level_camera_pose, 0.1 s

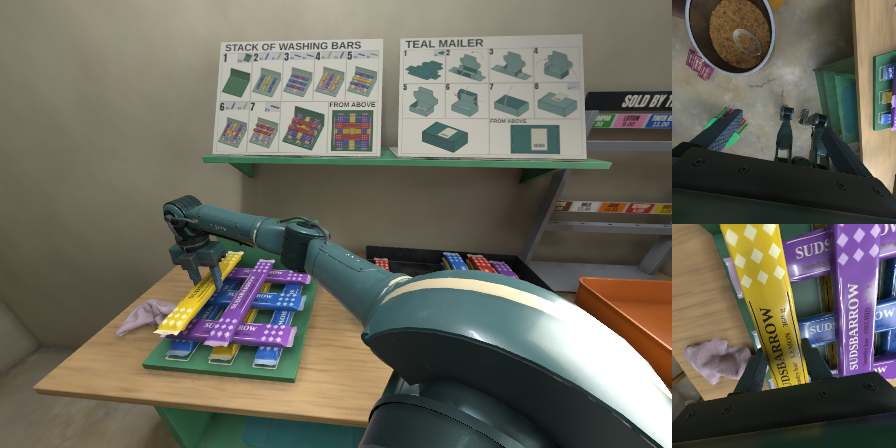R -340 404 467, 0 100 2, 100 0 -9, 47. L -453 145 -53, 0 100 0, 57 0 82, 110. Base. Head -55 26. Camera 506, 0 44 90, 100 0 0
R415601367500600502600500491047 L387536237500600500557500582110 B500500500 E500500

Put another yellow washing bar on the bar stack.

R415601367499600502600501491037
